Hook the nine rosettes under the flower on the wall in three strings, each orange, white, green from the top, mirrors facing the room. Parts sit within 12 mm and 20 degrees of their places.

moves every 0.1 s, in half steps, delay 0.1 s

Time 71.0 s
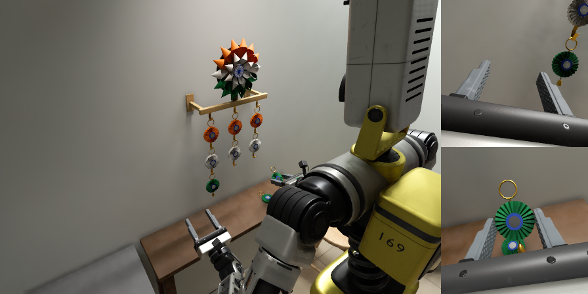C530 R558668473449532580584500554054e654655405 L476658411449467580584500554068e500644303

R455456466534500521500
R452456467534500521500e462510474
R449454472534500521500e470508525
R450452479534498521500e469508549
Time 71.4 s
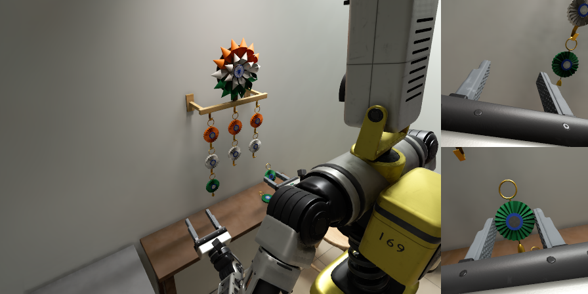C530 R548659466446503584584500554054e645658393 L476658411449467580584500554068e500644303

R449452493534498521500
R452456503531498519500
R462468511524500515500
R474482518517500511500
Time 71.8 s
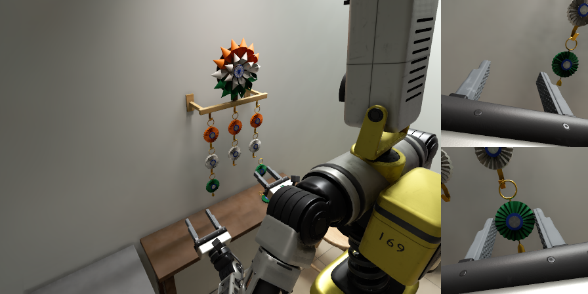C530 R537649464447475581584500555054e637660403 L476658411449467580584500554068e500644303

R480492523510500508500
R483500527
R487510520
R494518511
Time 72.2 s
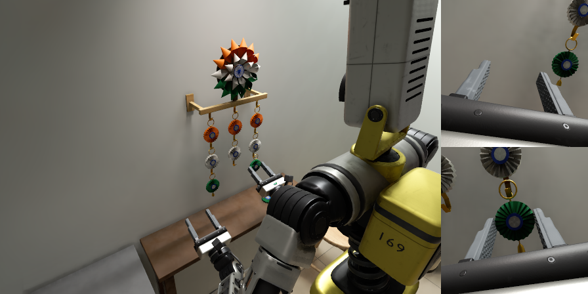C530 R532647469449465579584500554054e630659410 L476658411449467580584500554068e500644303

R499520502
R501518498
R501510498
R500504500
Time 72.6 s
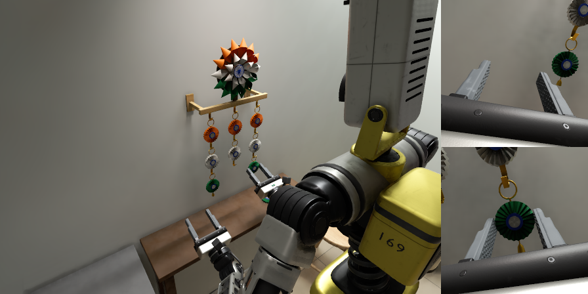C530 R532650469449465579584500555054e630659411 L476658411449467580584500554068e500644303

hold
hold
R500500500500500500514
hold
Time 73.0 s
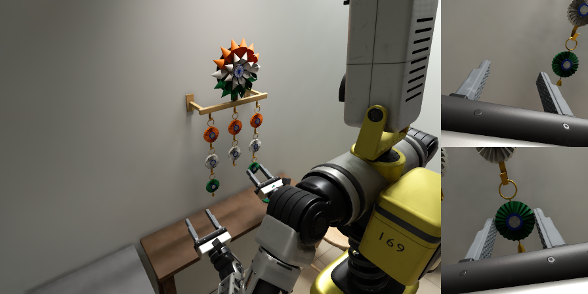C530 R532651469449466579584500554059e630659411 L476658411449467580584500554068e500644303

hold
hold
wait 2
R505502496494500494500
R510502490487500491500
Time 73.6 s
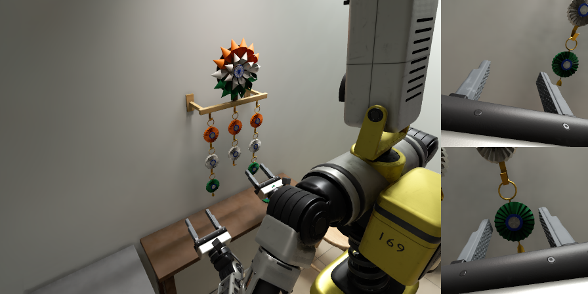C530 R532651469448468579584500554068e630660410 L476659411449467580584500554068e500644303

R517508486482500488500
R519514486476500485500
R522522489471500482500e523500458
R523526492469502481500e522498476
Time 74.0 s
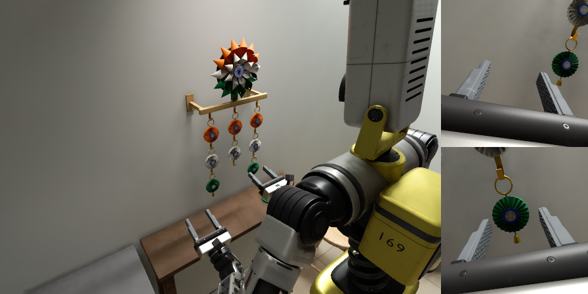C530 R535653466446484583584500555068e634660403 L476658411449467580584500554068e500644303

R522530498469502481500e518498485
R520532502469500481500e512500486
R519532503469500481500
R518532505470500479500
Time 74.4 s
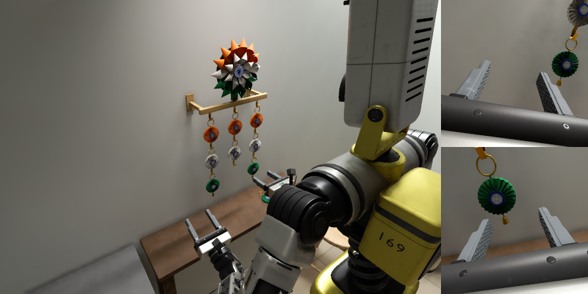C530 R540660466446511584584501554068e638660398 L476659411449467580584500554068e500644303

R517534507470500479500
R516534509468500480500
R516534509468500480500
R513532509469500481500
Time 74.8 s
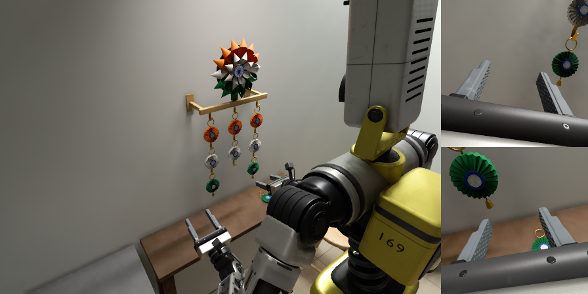C530 R544667468450537578584501554068e639660402 L476658411449467580584500554068e500644303

R513534509469500481500
R515534510469502478500
R515534510469502478500
R512534511468500480500e474498527
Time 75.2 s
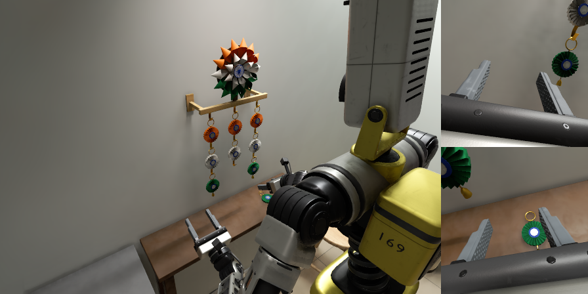C530 R547674470458561567585500553068e636659409 L476658411449467580584500554068e500644303

R512536511469500481500
R510534510469500481500
R510534510469500481500
R510534510469500481500
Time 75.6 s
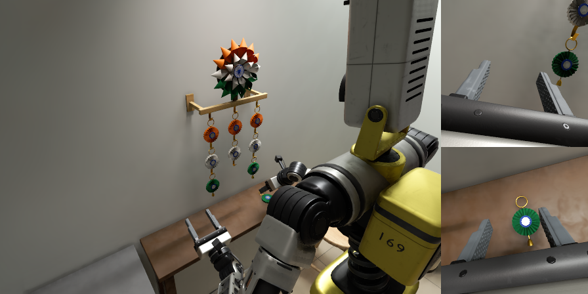C530 R549681472467580551585500553068e631658415 L476658411449467580584500554068e500644303

R511534509470500479500
R509530509472502480500
R506524506478502486500
R504518502484500491500e477496508
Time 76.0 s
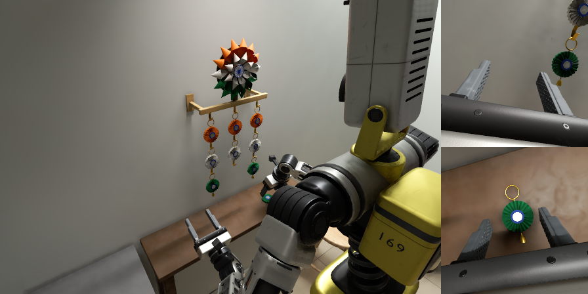C530 R551688474480592533585500553068e624657422 L476658411449467580584500554068e500644303

R502510501491500495500
hold
hold
hold
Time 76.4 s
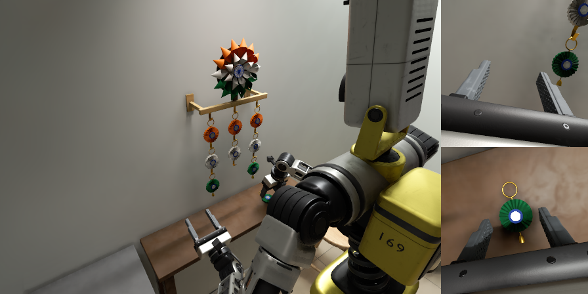C530 R551690474483595528585500553068e621656423 L476658411449467580584500554068e500644303

R499518502500498500500
R498534504500496500500
R498538504500496500500
R499530502
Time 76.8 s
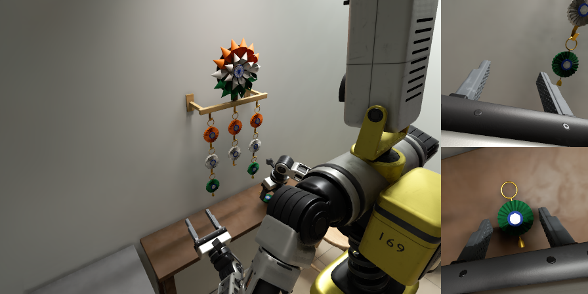C530 R551694475482595527584500554068e622656423 L476658411449467580584500554068e500644303

R500520500
hold
R500502500
R500500500500500500483
